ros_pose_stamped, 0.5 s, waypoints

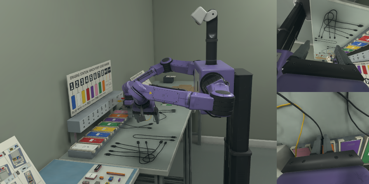R 557 -286 53, -1 0 -100, 21 98 0, 11. L 395 330 242, -12 -56 -82, 98 -21 0, 84. Base. Camera 315 1574 691, 9 -97 -24, -100 -8 -5
right_pose: {position: {x: 0.5567, y: -0.2863, z: 0.0528}, orientation: {x: -0.106, y: -0.994, z: 0.001, w: 0.007}}
right_gripper: {position: 0.0108}
left_pose: {position: {x: 0.3948, y: 0.3302, z: 0.2417}, orientation: {x: 0.743, y: 0.598, z: -0.234, w: 0.190}}
left_gripper: {position: 0.0840}
base: {forward: 0.0000, left: 0.0000, turn_left: 0.000}

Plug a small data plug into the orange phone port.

right_pose: {position: {x: 0.5589, y: -0.2872, z: 0.0523}, orientation: {x: -0.106, y: -0.994, z: 0.001, w: -0.002}}
right_gripper: {position: 0.0258}
left_pose: {position: {x: 0.3978, y: 0.3296, z: 0.2408}, orientation: {x: 0.743, y: 0.598, z: -0.235, w: 0.189}}
base: {forward: 0.0002, left: 0.0000, turn_left: 0.000}
